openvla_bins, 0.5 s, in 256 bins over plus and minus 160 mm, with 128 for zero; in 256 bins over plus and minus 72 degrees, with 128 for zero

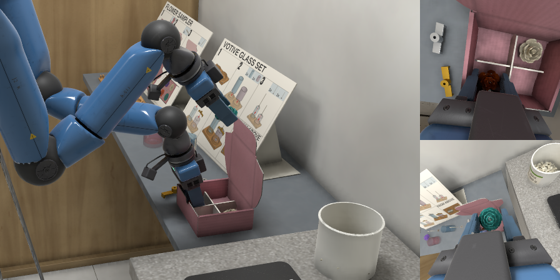R 32 -60 1459, 56 58 59, 24 57 -79, 49. L -35 148 1678, 24 84 49, 33 40 -85, 48. Base. Camera 848, 5 -91 -41

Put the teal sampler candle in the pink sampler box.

128 132 130 127 128 129 127 129 110 120 128 128 128 131 128 128 128
